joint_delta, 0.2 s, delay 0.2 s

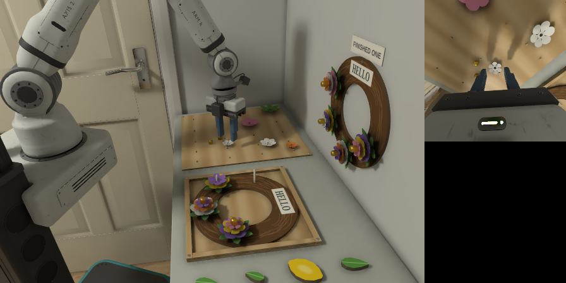R joints 56 36 116 0 28 -34, 325 -391 39, 0 0 -100, -36 -93 0, 40. Torso joints 526. Base. Camera -473 -663 499, 81 33 -50, 33 -94 -8

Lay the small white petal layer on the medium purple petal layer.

R500508500500493501500 B500500500
